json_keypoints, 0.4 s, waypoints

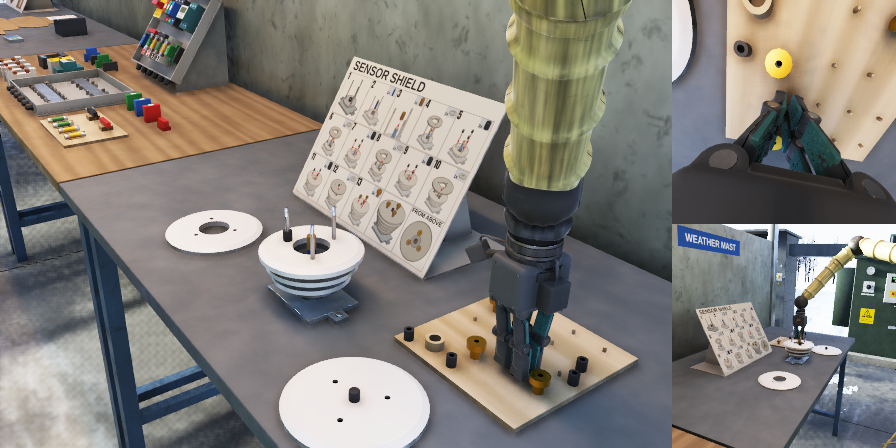R 586 -664 34, 0 0 -100, 87 -50 0, 7. Camera -137 -812 555, 78 44 -43, 49 -87 0
{"arm": {"points": [585.5, -664.7, 153.9, 574.0, -657.6, 33.9, 597.4, -671.0, 33.9]}}

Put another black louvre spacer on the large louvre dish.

{"arm": {"points": [588.3, -651.8, 188.6, 579.8, -646.4, 68.6, 597.3, -656.5, 68.6]}}
